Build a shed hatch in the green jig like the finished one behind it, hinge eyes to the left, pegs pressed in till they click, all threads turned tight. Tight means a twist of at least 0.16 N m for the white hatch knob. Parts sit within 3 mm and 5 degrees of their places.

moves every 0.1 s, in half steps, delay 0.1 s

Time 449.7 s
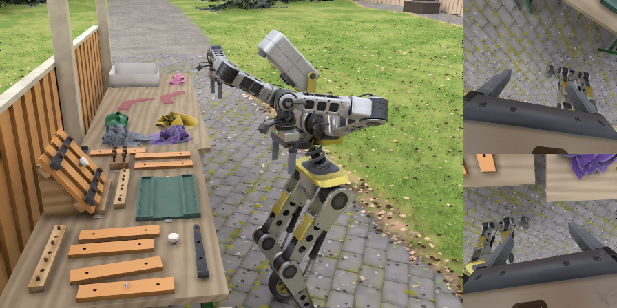C522 R481643806500600500467500594110e495599737 L542645585500600500467500594110e613600594

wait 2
R502500502500502500500
R503502505502506498500
R506504509502510498500
R509504512502512498500
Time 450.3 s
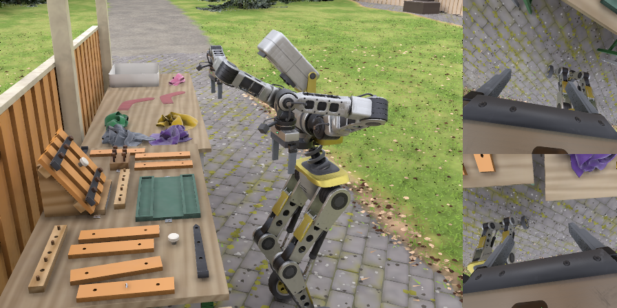C522 R481644807501600501471500596110e494600737 L542645585500600500467500594110e613600594

R512504518503516497500e486516511
R513504520505520495500e482524512
R515504521505524495500e483524514
R520504526505528495500e483522518
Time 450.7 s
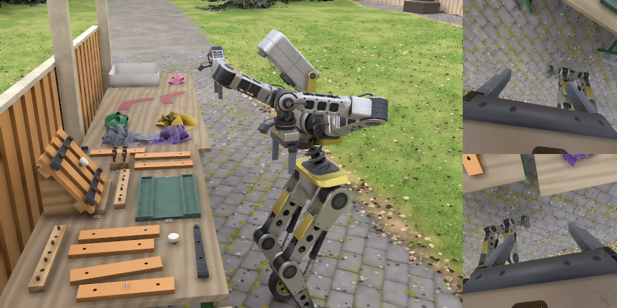C522 R484644812505600503486497599110e491604740 L542645585500600500467500594110e613600594

R523504530507530492500e482526520
R525504531508534492500e480530521
R528502533513538493500e480534523
R530500534515540493500e481538525
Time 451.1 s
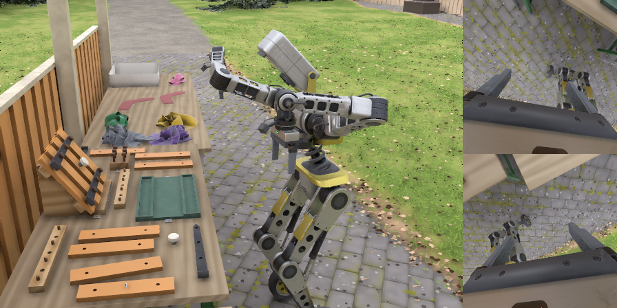C522 R490645819512599508512490599110e487610745 L542645585500600500467500594110e613600594

R534498535516542490500e480542529
R537494537519544492500e481546533
R537490537521548491500e482550537
R541486536525550490500e484552540
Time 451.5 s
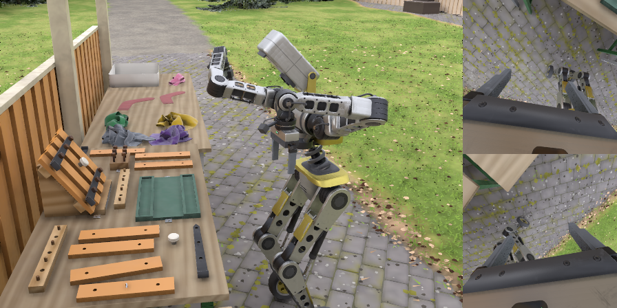C522 R498644827523596516544475587110e483620752 L542645585500600500467500594110e613601594

R543482538529552492500e487554544
R542476534533554493500e490560547
R542470532537554492500e494558548
R541464528541552493500e499558551
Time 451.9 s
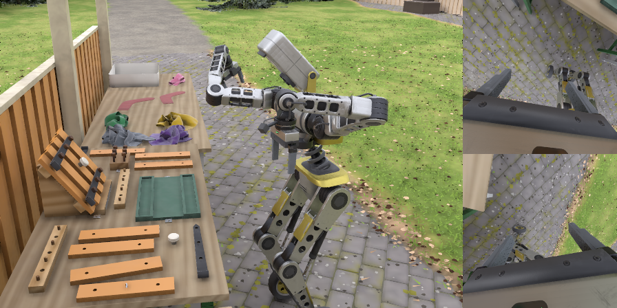C522 R507638834538589527571454553110e481633762 L542645585500600500467500594110e613600594

R540458524546552494500e503558552
R537452518550554493500e509558559
R532448513556552494500e515562560
R526446508560550495500e520558561
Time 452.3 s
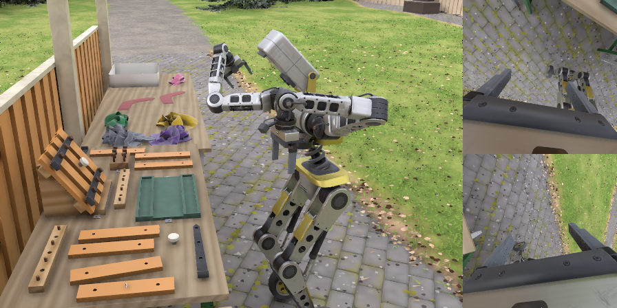C522 R515628838555573540580439500110e483646775 L542645585500600500467500594110e613600594

R521440502567546495500e527556566
R511438494571542495500e534554568
R492430493571526486500e537544566
R458414505559498462500e539536563
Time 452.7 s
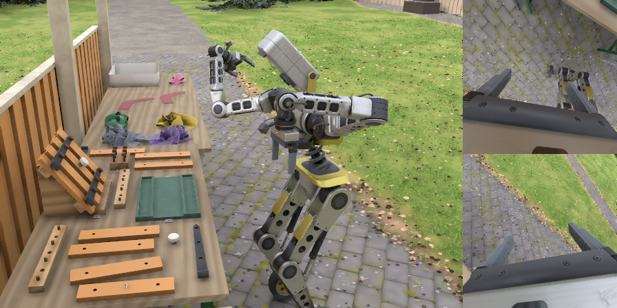C522 R517613838573544553569450447110e490658789 L542645585500600500467500594110e613600594

R424406509546480439500e541528563
R411414495540480432500e545520564
R431420468542486440500e548506569
R454426442544490449500e553492574
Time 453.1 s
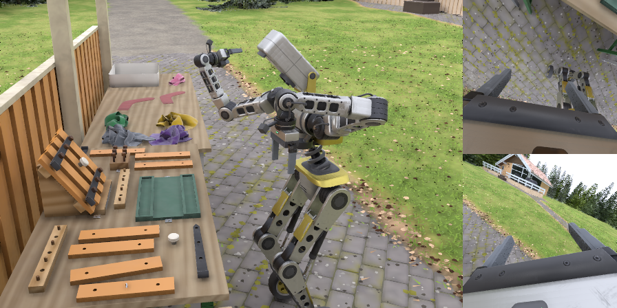C522 R501594835572487568550442436110e500662804 L542645585500600500467500594110e613601594

R461436425545492451500e555482572
R456454413544496449500e554470568
R452468402545500445500e553462562
R450470384548510440500e544458550
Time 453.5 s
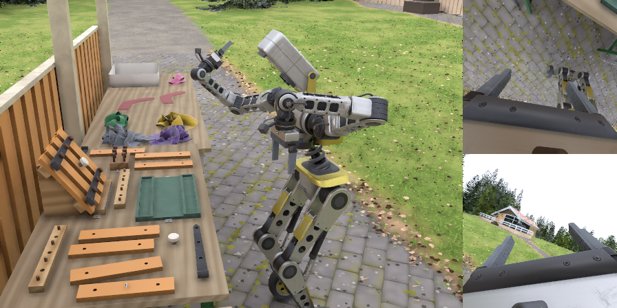C522 R491584817555439557531451419110e511656818 L542645585500600500467500594110e613601594

R448478368554522439500e535458537
R447500360558530440500e534458533
R447526360561536443500e533456530
R450554366564540449500e532456526
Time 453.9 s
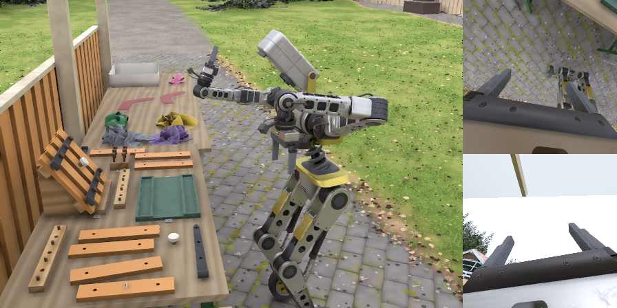C522 R478584787524404514495484401110e519647826 L542645585500600500467500594110e613600594

R454582375565542453500e534452525
R459608390568542456500
R474608410567546469500
R489566425560556495500
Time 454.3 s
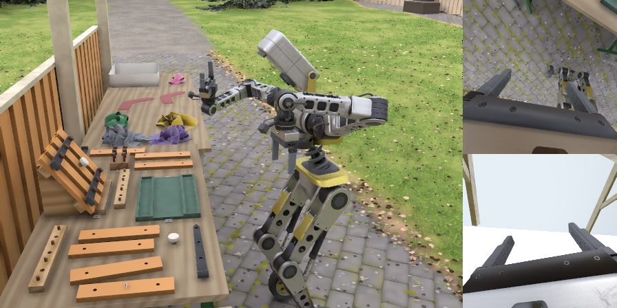C522 R469606763488408464467538414110e526636830 L542645585500600500467500594110e613600594

R498522435554564521500e518480508 Le498500500
R499506441553566535500e516490509
R496508444557570543500e521488510
R496516454553566544500e518488506
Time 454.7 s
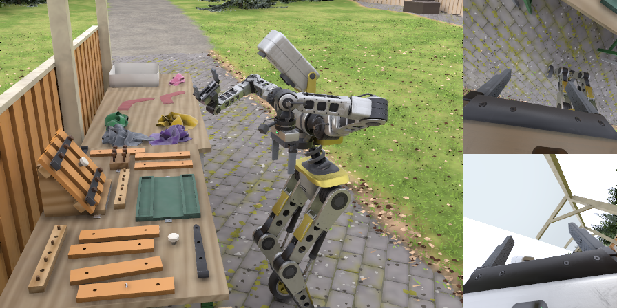C522 R468610750481425437424552461110e530633832 L542645585500600500467500594110e613600594

R494520462552562548500e518494508
R493524467552560550500e520498508
R490526475552558552500e522498507
R488528482553556554500e522500507
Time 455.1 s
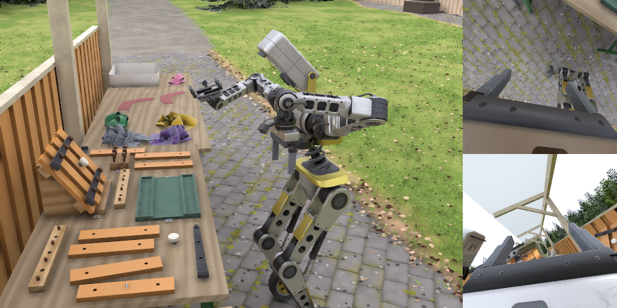C522 R467615743472445421404522519110e535632833 L542645585500600500467500594110e613600594

R485528489553554556500e522504507
R482528494555550555500e522506507
R482528500555548555500e522510507
R471530506550544542500e515512505
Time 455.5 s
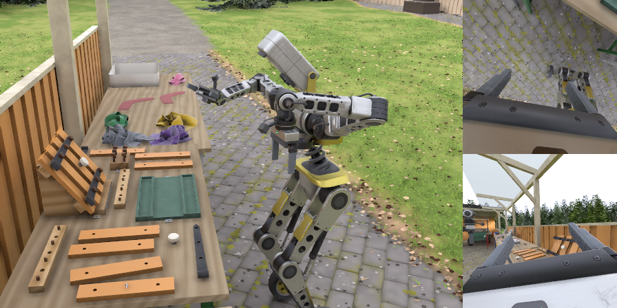C522 R463621741459465416421467552110e540633835 L542645585500600500467500594110e613600594

R446532514536538506500e505510503
R429536522520534471500e494506499
R428540528513530456500e489504498
R439544530510528455500
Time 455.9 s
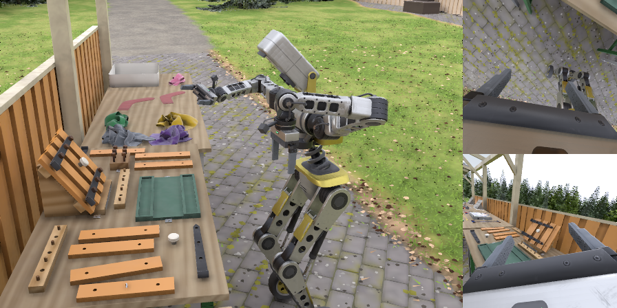C522 R449629746435489424432464564110e539635834 L542645585500600500467500594110e613600594

R450544532508528455500
R460546533511526457500
R471550535511524457500e489504498
R483548534511522457500e490506500
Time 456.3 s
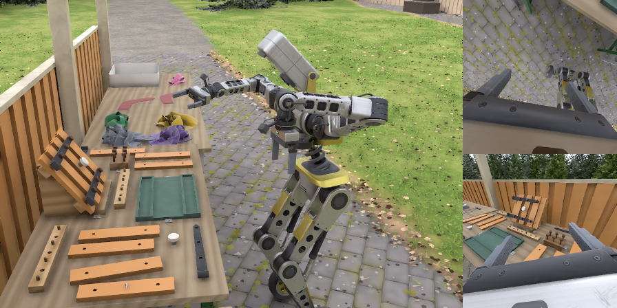C522 R440639753423518439437481575110e537635834 L542645585500600500467500594110e613601594

R493546534511520457500e490502500
R501544533509520459500e490498500
R509544531510518461500e489500498
R517540531512516461500e489500498
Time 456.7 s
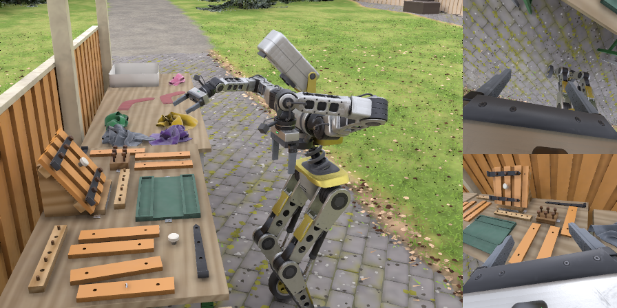C522 R440649760425546453444494583110e535635833 L542645585500600500467500594110e613601594

R523536530512516461500e489500498
R528534526510514463500e489498498
R532530526511512465500e489498498
R537524527511510465500e489498496
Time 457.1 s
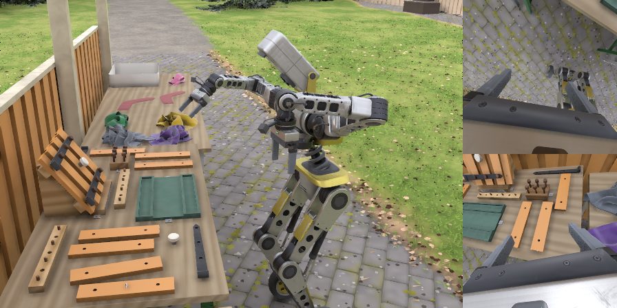C522 R445656766435567464452502588110e533635833 L542645585500600500467500594110e613600594

R539520526511510467500e489498496
R540518524512508469500e489498498
R542514523512506469500e491498496
R544510523512506471500e491498498
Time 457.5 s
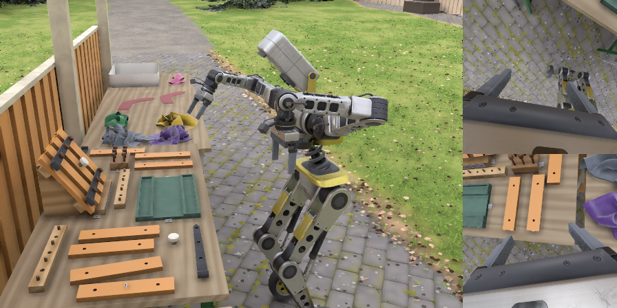C522 R455660772455586475460506591110e531635832 L542645585500600500467500594110e613600594

R544506521510506473500e491498498
R542504522511504475500e492498500
R539502520511502477500e491498498
R537498518511502477500
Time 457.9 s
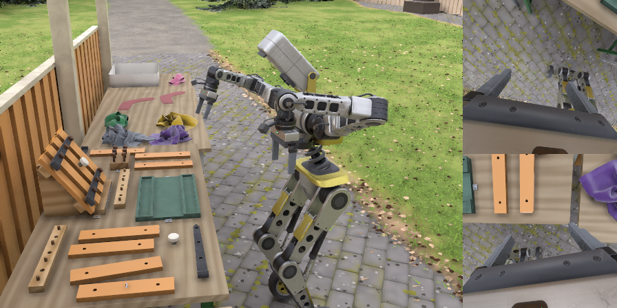C522 R465661777471594484464505593110e530634832 L542645585500600500467500594110e613600594

R537496518510502479500
R535496519510502481500
R533496517509502484500
R528494516509502486500
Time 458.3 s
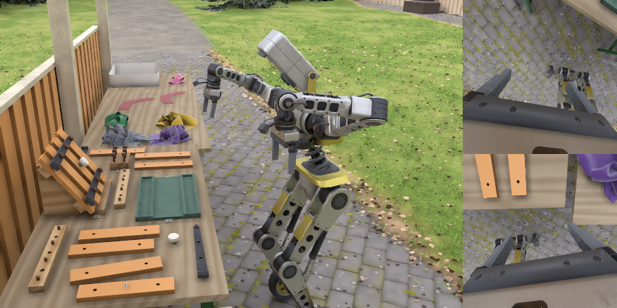C522 R473660781485599491466503594110e529634831 L542645585500600500467500594110e613600594

R526494515507500486500
R521494514508500488500
R519494512506500489500
R518494508506500490500
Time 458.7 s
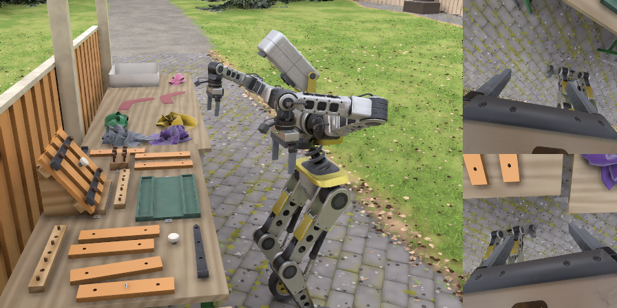C522 R478659784495600496467502594110e528634831 L542645585500600500467500594110e613600594

R514494507505500493500
R511496506503500495500
R510498506503500495500
R505498505
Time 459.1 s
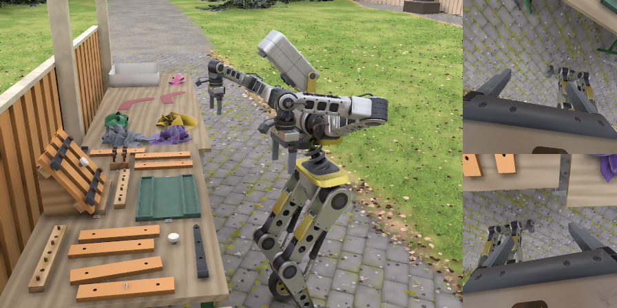C522 R481658785499600500467500594110e528633831 L542645585500600500467500594110e613600594

hold
R500500500
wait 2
L502504520
L505510542
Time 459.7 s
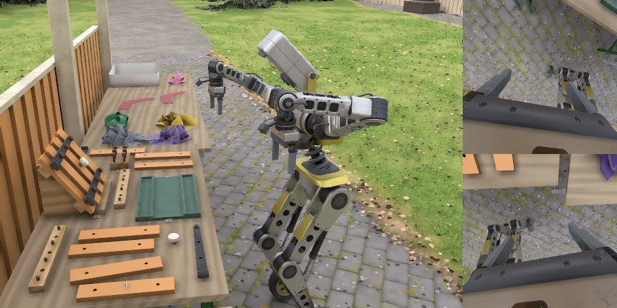C522 R481658785500600500467500594110e528633831 L542645587500600500467500594110e613601594

L508520562
L509532576500500500465
L508540574
L508542562
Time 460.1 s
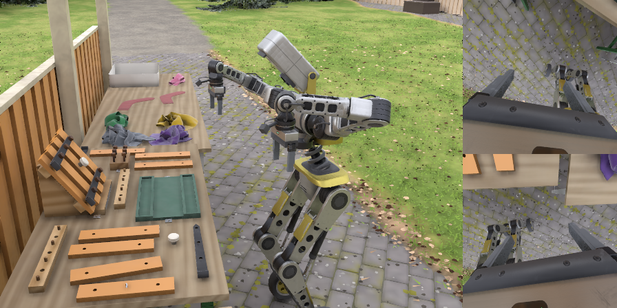C522 R481658785500600500467500594110e528633831 L544652602500600499467501594075e615602594

L506536544
L505526530
L502514516
hold
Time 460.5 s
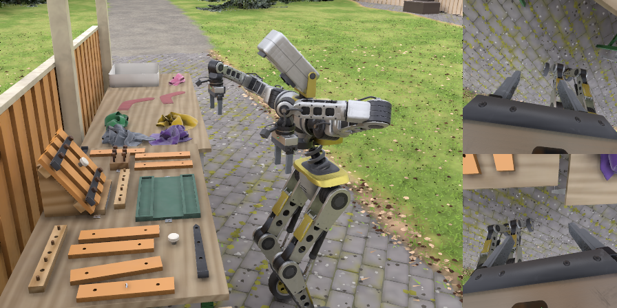C522 R481658785500600500467500594110e528633831 L545658609500600500467500594075e615603594

L500500500
hold
B500500501
B500500507
B500500519
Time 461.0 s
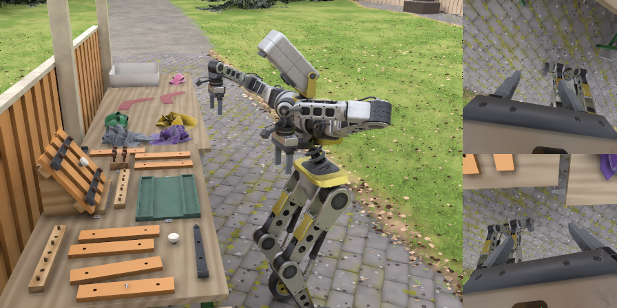C522 R480658785500600500466500594110e527633831 L546658609500600500466500594075e616603594

R500500498 B500500534
B500500546
R500500498 L502500500 B500500556
L502500500 B500500564
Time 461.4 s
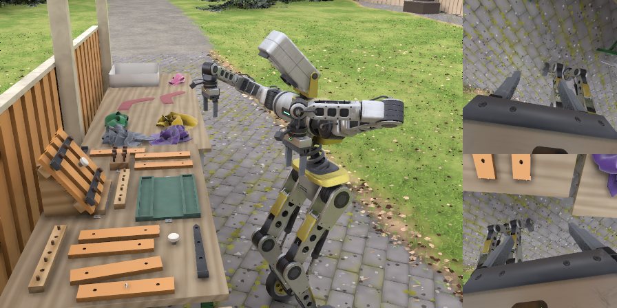C522 R473658772500600500456500590110e517633825 L557658605500600500456500590075e627603597

B500500570
R500500498 B500500573
L502500500 B500500572
B500500569
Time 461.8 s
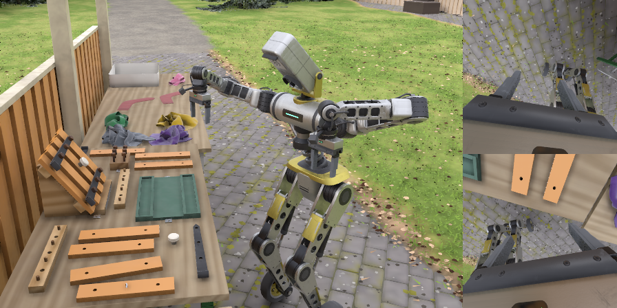C522 R463658746500600500438500578110e495633808 L582658602500600500438500578075e651603609

L500500500 B500500563
B500500554
R500500502 B500500544
B500500532
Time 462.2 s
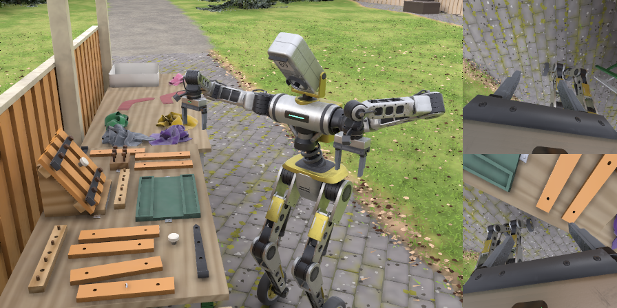C522 R459658721500600500423500564110e476633785 L604658603500600500423500564075e673603626

R500500502500500500500 L498500500 B500500518
B502500506
R498500502 B508500500
L498500498 B518500499
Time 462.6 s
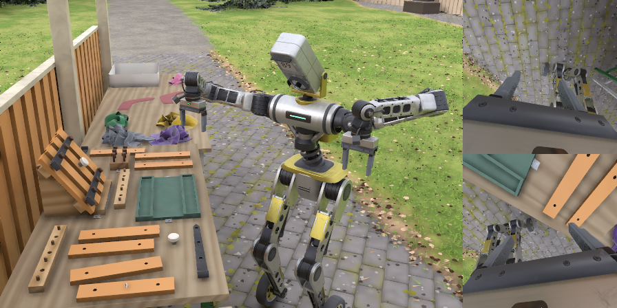C522 R458658717500600500421500562110e473633780 L607658603500600500421500562075e674603628

B528500499
B538500500
B547500500
B554500500
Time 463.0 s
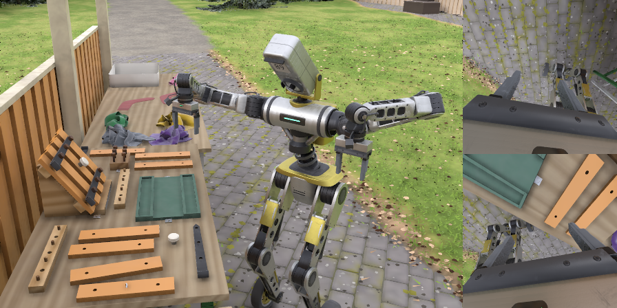C522 R450658707500600500421500562110e466633772 L598658593500600500421500562075e668603619

B559500500
B563500500
B565500500
B565500500
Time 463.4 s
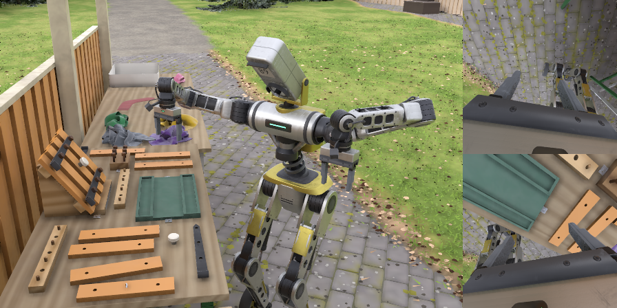C522 R433658685500600500421500562110e450633752 L582658571500600500421500562075e652603599

B564500500
B561500500
B556500500
B550500500
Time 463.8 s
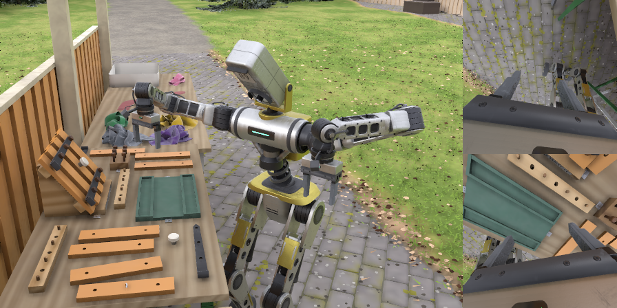C522 R413658661500600500421500562110e429633725 L562658547500600500421500562075e630603572

B543500500
B534500500
B525500500
B514500500
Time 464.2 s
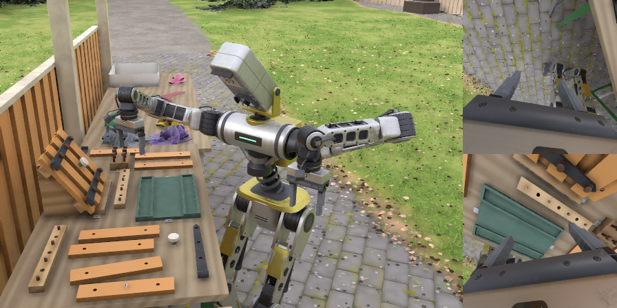C522 R403658648500600500421500562110e419633712 L552658534500600500421500562075e620603559

hold
B500500495
B500500487
B500500479
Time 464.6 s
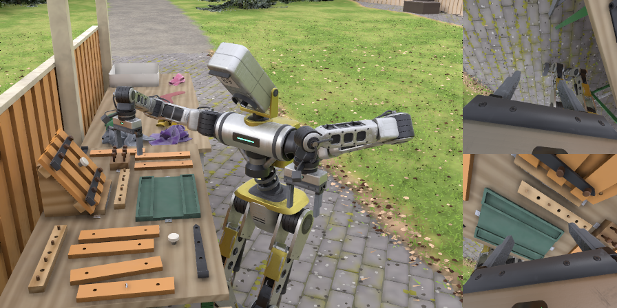C522 R403658649500600500422500563110e418633712 L551658533500600500422500563075e619603558

B500500472
B500500464
R500500502 L498500500 B501500457
B501500451
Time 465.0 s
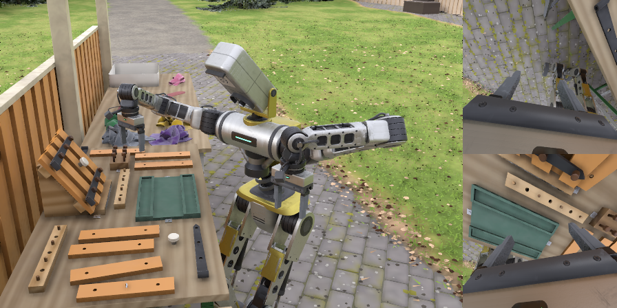C522 R405658663500600500430500571110e428633725 L538658532500600500430500571075e608603548

R500500502 B500500445
B500500439
B500500434
B500500430
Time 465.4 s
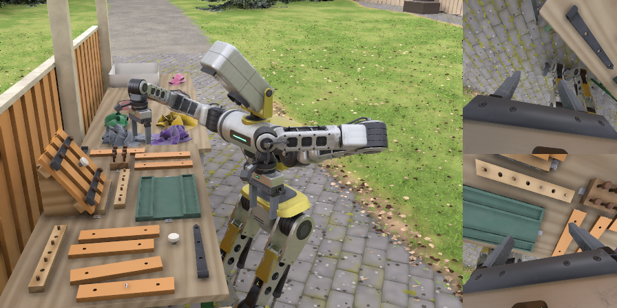C522 R411658687500600500444500583110e445633742 L517658532500600500444500583075e589603535

R500500500500502500500 B500500426
B500500423
L498500500 B500500421
B500500419
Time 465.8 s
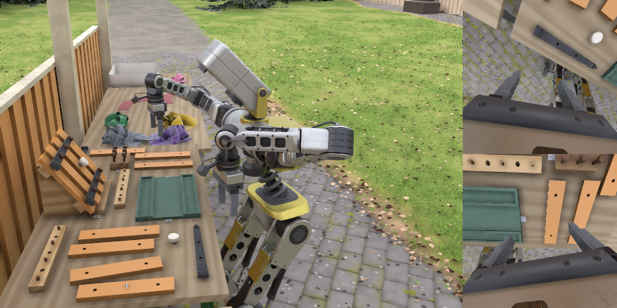C522 R424658713500600500466500594110e471633760 L491658538500600500465500594075e562602524

B500500419
B500500419
B500500420
B500500422
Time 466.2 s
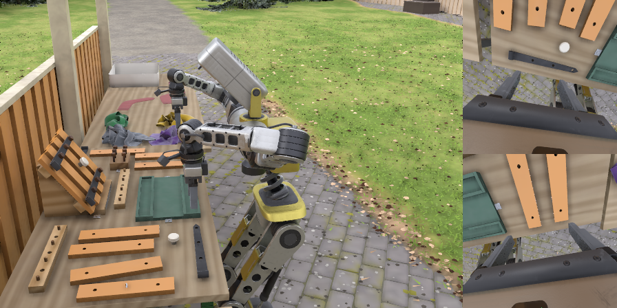C522 R445658738500600500491500600110e502633771 L466658551500600500490500599075e531602520

B500500424
B500500427
B500500431
B500500436
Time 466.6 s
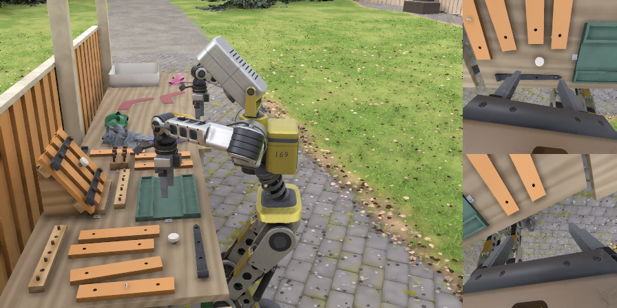C522 R466658753500600500511500599110e525633774 L449658566500600500510500599075e509602522

B500500441
B500500447
L502500498 B500500453
B500500460
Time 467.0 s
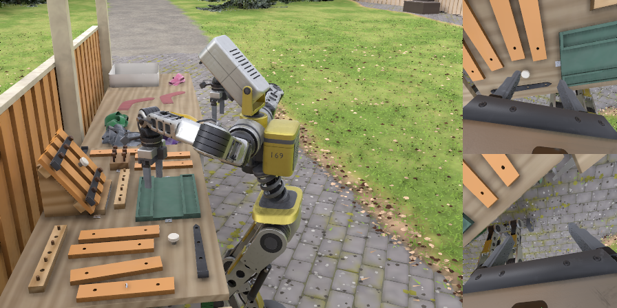C522 R489658763500600500530500595110e554633772 L436658583500600500529500596075e483603529

B500500467
R498500500 B500500474
B500500482
R498500498500498500500 L500500498 B500500490
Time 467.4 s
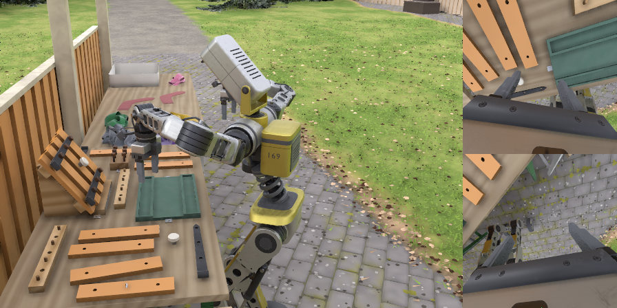C522 R498658766500600500537500593110e563633770 L431658591500600500537500593075e475603533

B502500497
L500500500 B511500500
B521500501
B522500500
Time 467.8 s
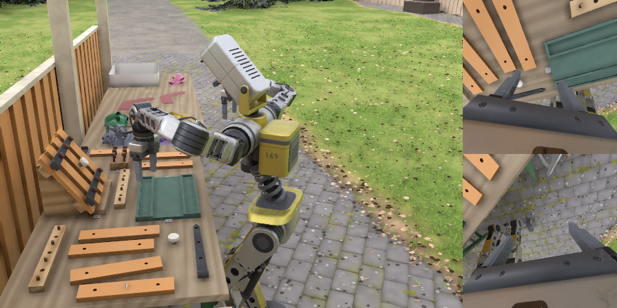C522 R495658768499600500537500593110e560633771 L427658593500600500538500593075e469603535

B513500500
hold
hold
hold
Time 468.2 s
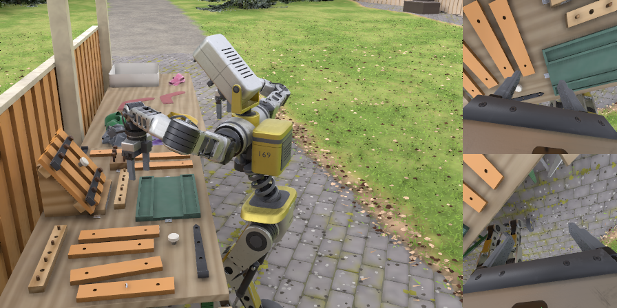C522 R492658769500600500537500593110e557633772 L424658594500600500538500593075e466603536

hold
hold
L484504485500508500500
L462508469500518500500
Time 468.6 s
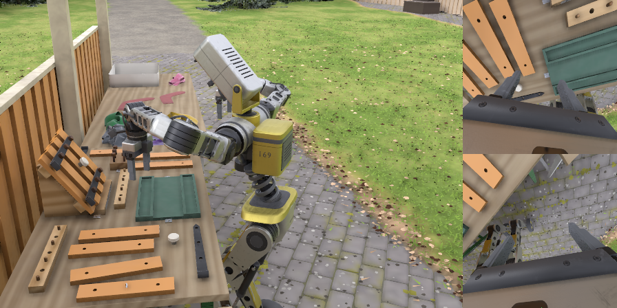C522 R492658769500600500537500593110e557633772 L422658593500600500540500592075e466604536

L442514451500528500500
L429522438500534500483
L424526435500536500500
L424530435498538500500
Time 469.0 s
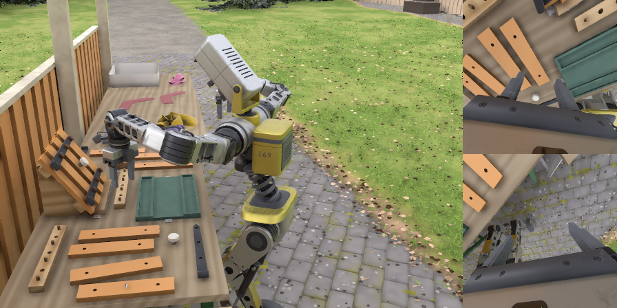C522 R492658769500600500537500593110e557633772 L407662581500600501561499580058e462612534

L424534435498538500500
L424536435498536502500
L425540437500536502500
L425544439500536502500
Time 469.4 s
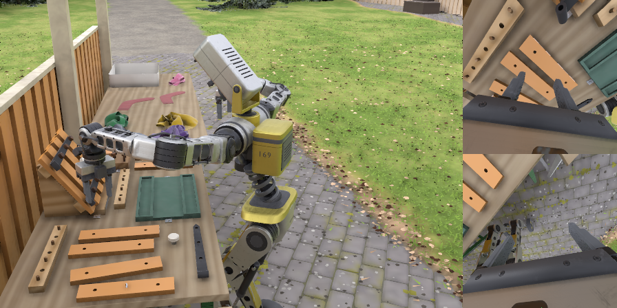C522 R492658769500600500537500593110e557633772 L391670567501600501580499559058e456614536

L427546438498536502500
L427548440498536502500
L428552442500534502500
L428552444500532502500
